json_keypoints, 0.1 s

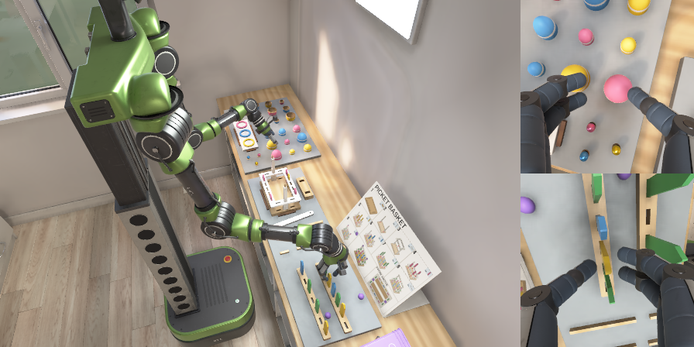R 516 -425 879, -13 -9 -99, -99 1 13, 22, tips 0 -20 145, 12 19 147, -12 19 147. L 530 366 904, 45 18 -87, 16 -98 -12, 43, tips 0 31 145, 12 -30 146, -12 -29 146. Base. Camera 178 -983 2070, 13 69 -71, 96 -26 -7
{"right": {"points": [530.9, -413.9, 997.5, 536.6, -425.0, 876.4, 494.9, -424.6, 881.7], "thumb": [0.0, -20.0, 145.5], "index": [11.5, 19.2, 146.8], "middle": [-11.5, 19.1, 146.6]}, "left": {"points": [476.4, 344.1, 1009.3, 535.2, 335.1, 900.4, 525.2, 397.2, 908.3], "thumb": [0.0, 30.9, 145.3], "index": [11.5, -30.0, 146.3], "middle": [-11.5, -29.3, 146.1]}, "base": [0.0, 0.0, 0.000]}

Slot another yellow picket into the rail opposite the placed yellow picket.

{"right": {"points": [529.4, -412.8, 989.4, 531.2, -423.9, 868.8, 498.3, -423.6, 872.8], "thumb": [0.0, -15.0, 145.5], "index": [11.5, 14.2, 146.8], "middle": [-11.5, 14.1, 146.6]}, "left": {"points": [476.5, 344.1, 1009.4, 535.3, 334.9, 900.4, 525.3, 397.3, 908.4], "thumb": [0.0, 31.2, 145.0], "index": [11.5, -30.4, 146.3], "middle": [-11.5, -29.4, 146.1]}, "base": [0.1, 0.1, 0.000]}
